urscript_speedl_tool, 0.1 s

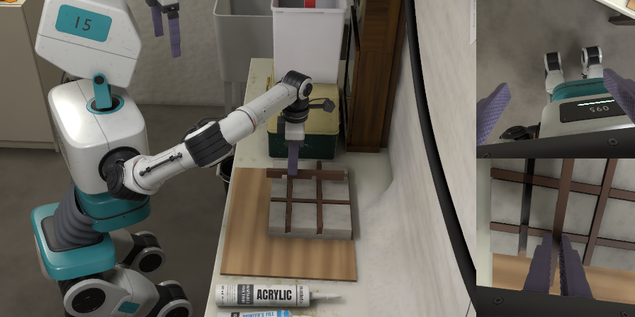R 121 1086 1325, -1 100 -1, -8 -1 -100, 11. L -220 861 1624, 0 100 0, 43 0 -90, 128. Base. Camera 2055, -1 62 78, 100 2 0

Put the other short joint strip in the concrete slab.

speedl(in_tool([0.035, -0.130, 0.023, 0.00, 0.00, 0.00]), a=5) # right
rq_move(255) # right
speedl(in_tool([0.000, 0.000, 0.000, 0.00, 0.00, 0.00]), a=5) # left
rq_move(0) # left
set_base([0.000, 0.000, 0.00])
